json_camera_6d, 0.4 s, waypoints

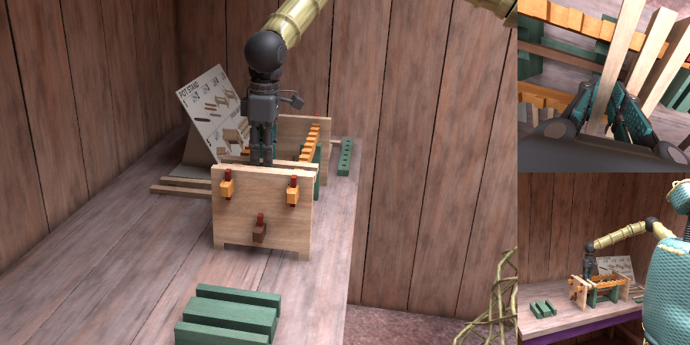R 9 -36 1119, -2 92 40, -22 39 -90, 23. Base. Camera 621, 0 -92 -40
{"arm": {"position": [0.009, -0.036, 1.119], "rotation": [0.975, 0.103, -0.195, -0.220, 0.388, -0.895], "gripper": 0.023}, "base": [0.000, 0.000, 0.000]}

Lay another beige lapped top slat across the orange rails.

{"arm": {"position": [0.010, -0.034, 1.121], "rotation": [0.975, 0.099, -0.197, -0.220, 0.390, -0.894], "gripper": 0.000}, "base": [0.000, 0.000, 0.000]}
